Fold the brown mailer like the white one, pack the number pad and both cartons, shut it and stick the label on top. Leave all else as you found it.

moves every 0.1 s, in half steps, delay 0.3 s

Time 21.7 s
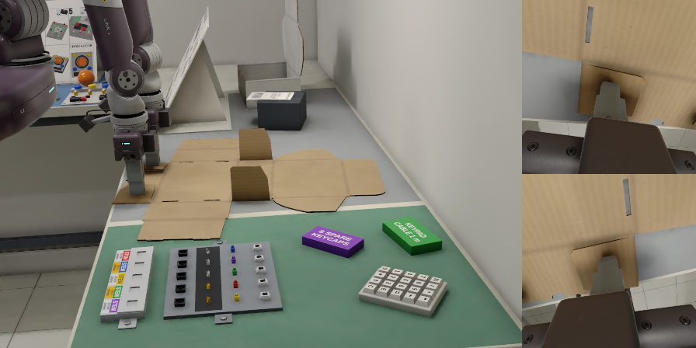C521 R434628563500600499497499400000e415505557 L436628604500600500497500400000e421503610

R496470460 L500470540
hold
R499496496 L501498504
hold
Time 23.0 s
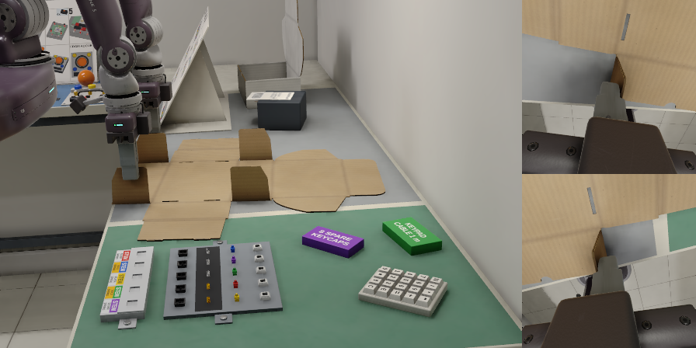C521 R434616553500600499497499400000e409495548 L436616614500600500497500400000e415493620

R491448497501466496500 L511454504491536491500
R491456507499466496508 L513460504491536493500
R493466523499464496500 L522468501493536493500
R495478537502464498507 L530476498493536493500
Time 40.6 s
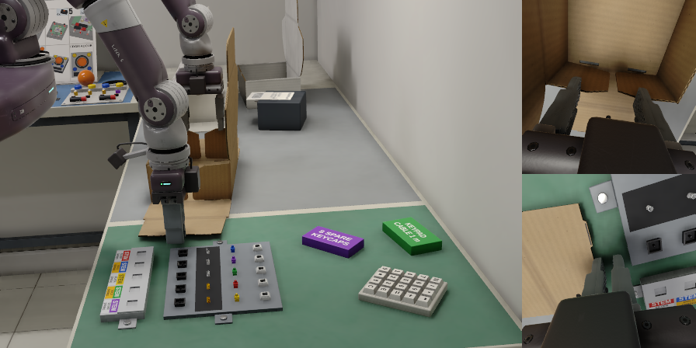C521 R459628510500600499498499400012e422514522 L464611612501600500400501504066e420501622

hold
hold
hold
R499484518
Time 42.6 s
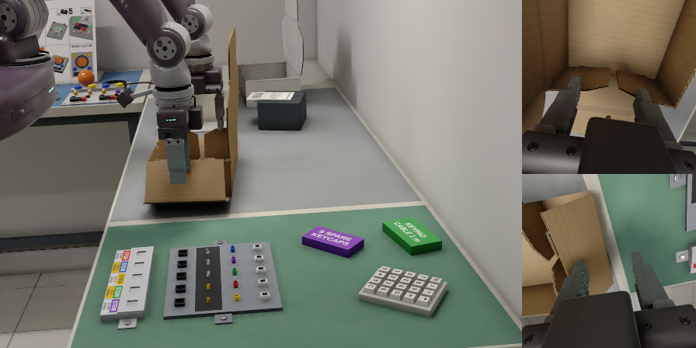C521 R460609535500600503498503400066e415500536 L464611612501600500400501504066e420501622

R501514546530500500500
R501512548522500499500
R499510551514500498492
R499508547
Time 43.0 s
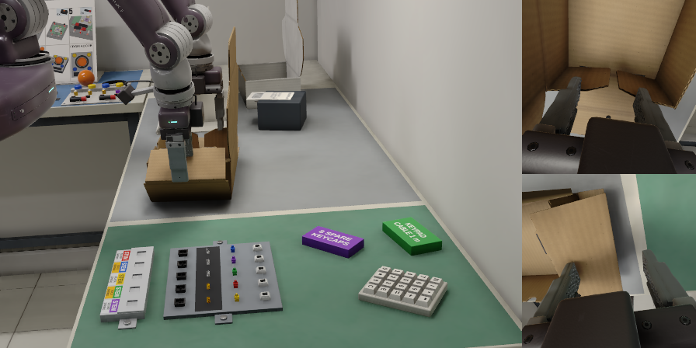C521 R460609545500598522498522403078e415500535 L464611612501600500400501504066e420501622

R500508538502500500488
R501506532
R500504528
hold
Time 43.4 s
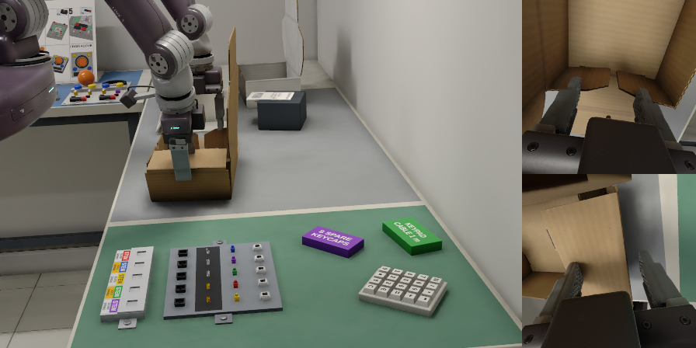C521 R460611554501595530498531405058e416503537 L464611612501600500400501504066e420501622

R499500506
hold
hold
R499504518494500501496 L494514503500500502497
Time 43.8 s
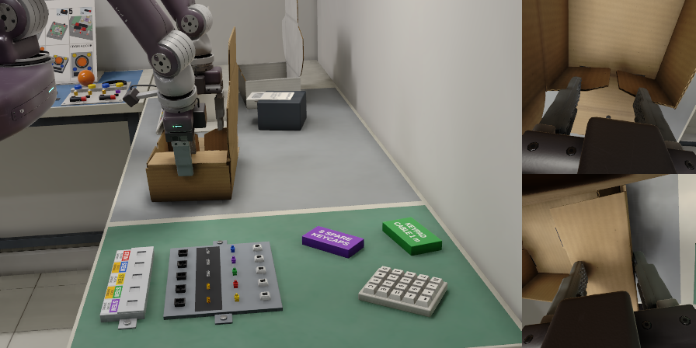C521 R461612558501595531498531405058e417503540 L464611612501600500400501504066e420501622

R498510531488500502500
R498520525478500501500
R498528512470500500496
R498532502466498501500
R498536502466498501489
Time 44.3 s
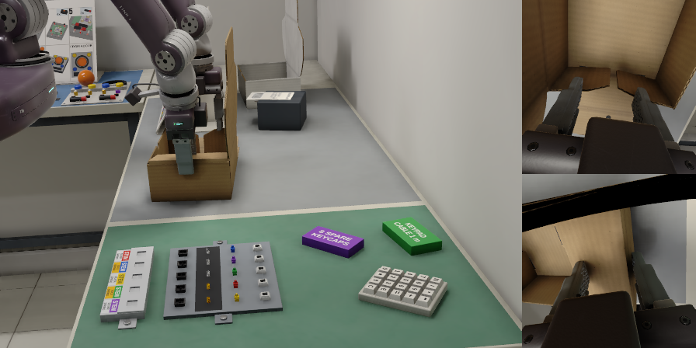C521 R461613562500597525498525403054e417504543 L464611612501600500400501504062e420501622

R499536496478500499500
R499534496492500499490
R499530494500500500492
R499526492498500500508
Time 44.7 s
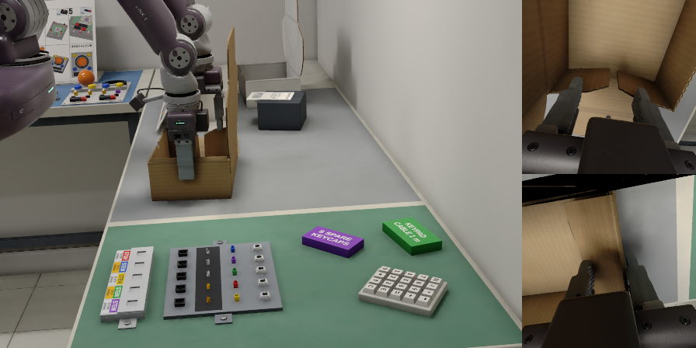C521 R460619561500600501498501400041e420506551 L464611612501600500400501504062e420501622

R498528484486500502500
R497526480474500502494
R498518484480500501500
R499508490492500499495
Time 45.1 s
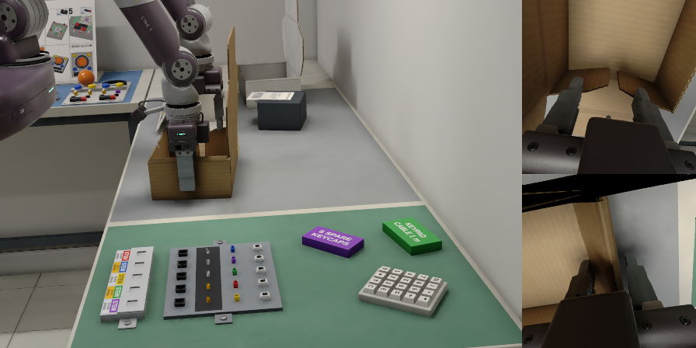C521 R460624560500600498498498400040e422510552 L464611612501600500400501505062e420501622

R499502494500500500500
R499500494504500499494
R499498494506500499500
R499496494506500499493
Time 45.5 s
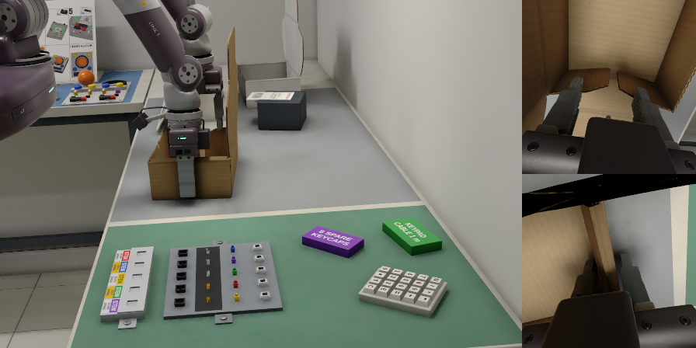C521 R460627558499599488498488401029e423513555 L464611613501600500400501505062e420501622

R499496494504500499500
R499498492504500499492
R499498492506500501494
R499498492504500501492
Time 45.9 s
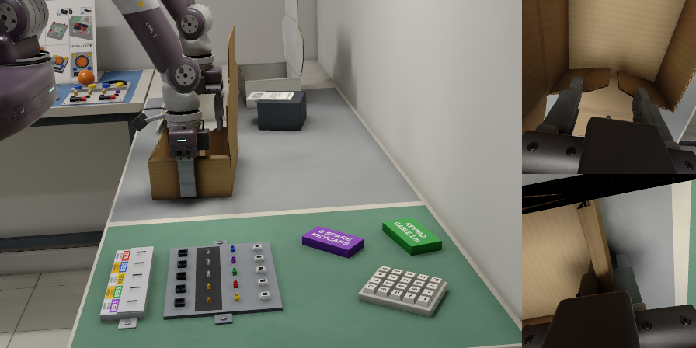C521 R460627558500600493498493400018e423513554 L464611613501600500400501504062e420501622

R497498492504500499500
R497498492504500499500 L492514501
hold
R499496494502500500500
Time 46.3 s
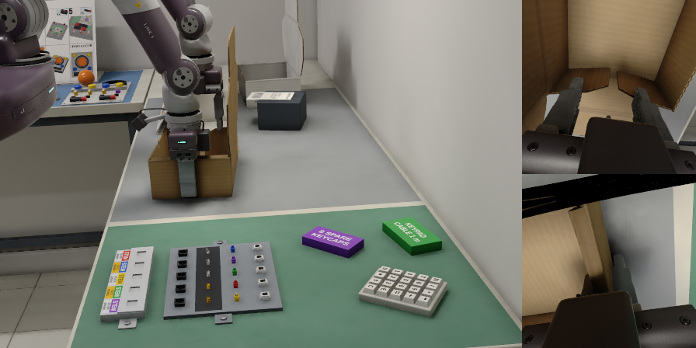C521 R461627558500600498498498400013e424512552 L464611613501600500400501505062e420501622

R499496496502500500504
R499496496
hold
hold
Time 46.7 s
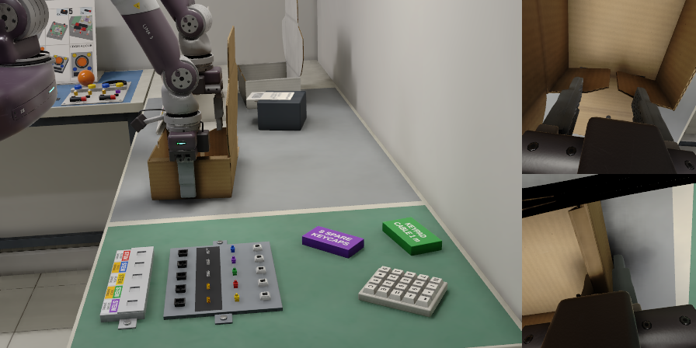C521 R460627557500600498498498400012e423512551 L464611613501600500400501505062e420501622

R503496493496502486508
R509494493490502475510
R511494492485504468493
R514492498485504466497
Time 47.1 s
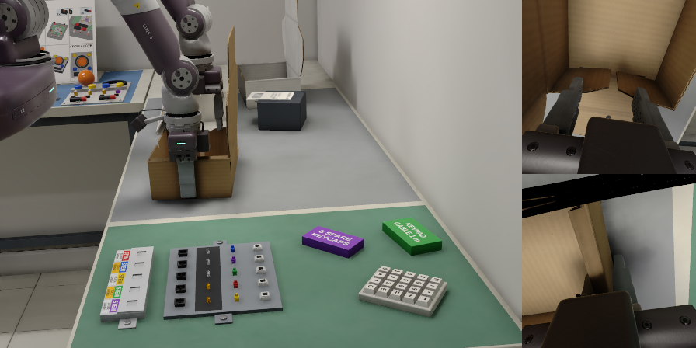C521 R461627557500600498498498400013e423512551 L464611613501600500400501505062e420501622

R512494498485504466500
R514496498483506464500
R514492498481504464500
R514492498481504466500 L494514503498498502500
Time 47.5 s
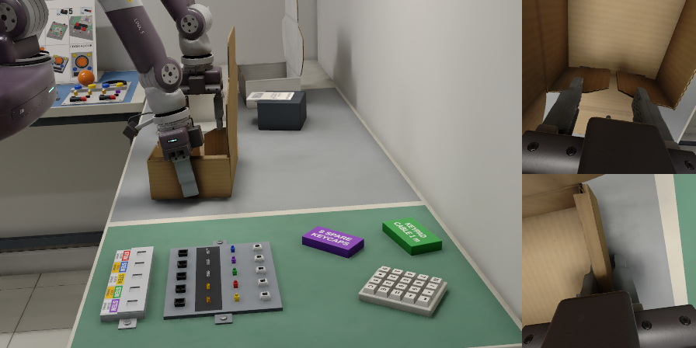C521 R462626556521597491495492400020e418510553 L464611612501600500400501505062e420501622

R510498501487504478500
R506508501492504489508e489522508 L494514503
R504514501e501518510
R502520502e506520511
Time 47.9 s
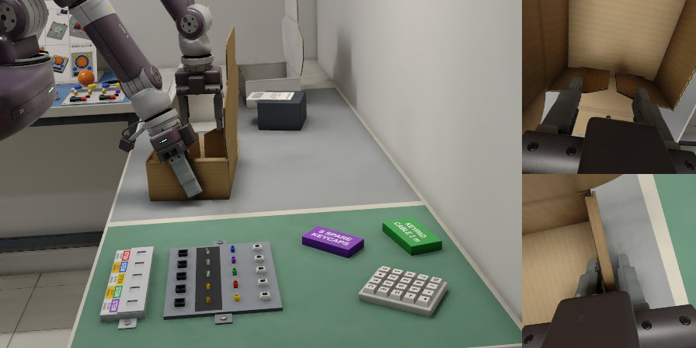C521 R465626555542589482491484402023e404518553 L464611612501600500400501504063e420501622

R502524502e508524511
R502528502e506526511
Re501528510
R502524502495502495508
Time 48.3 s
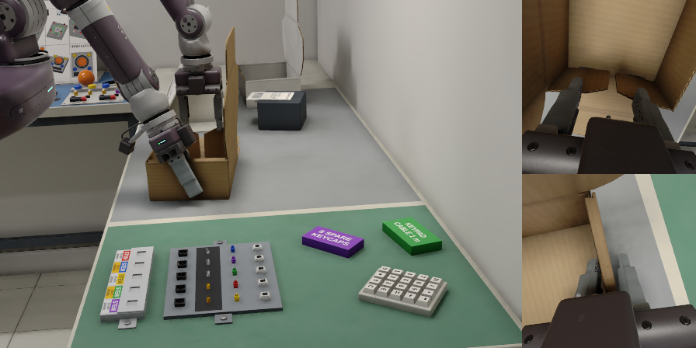C521 R465626555543588481491483402023e404519554 L464611612501600500400501504063e420501622

hold
hold
hold
hold
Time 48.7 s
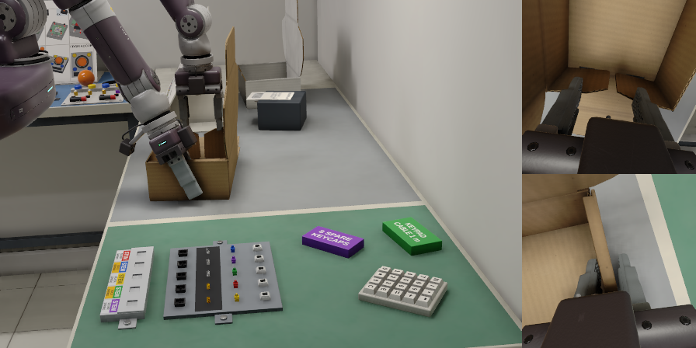C521 R465627555542588480490483402024e405519554 L464611612501600500400501504063e420501622

R503502504495502495514
R503486504496502499512
R501486504501500508500
R497490505509498519500
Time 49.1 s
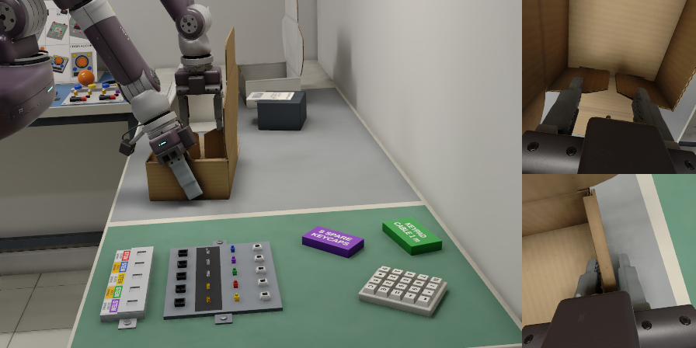C521 R465627555542589480490483402036e405519554 L464611612501600500400501504062e420501622

R490496503512498527500
R490496503515498530496
R490496503515498532500
R488496502513498532500
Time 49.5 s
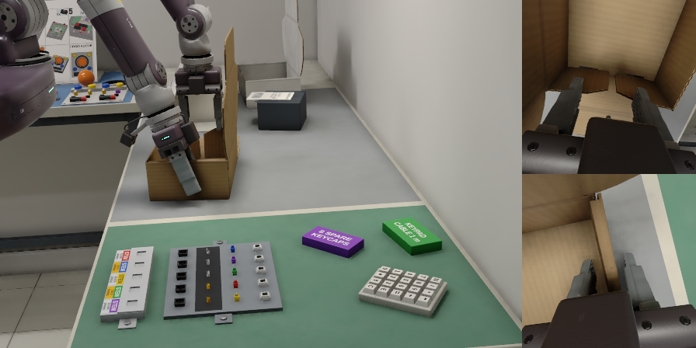C521 R464625556533593484493486401036e409514555 L464611613501600500400501504062e420501622

R486498502513496530500
R489496506514496528500
R493498507511498519500
R497498505505500507497
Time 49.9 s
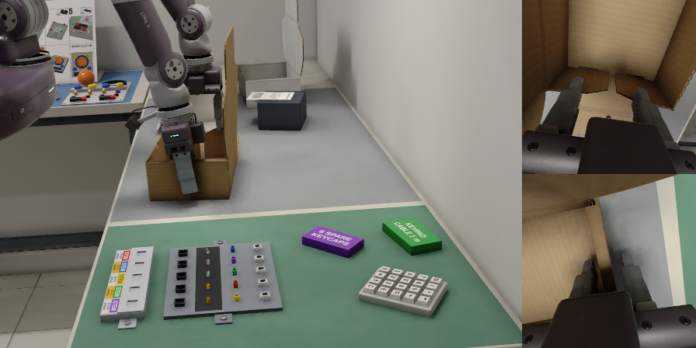C521 R462624557511599493496494400032e423507554 L464611613501600500400501504062e420501622

R498498502502500502497
R500498500
hold
R500500500
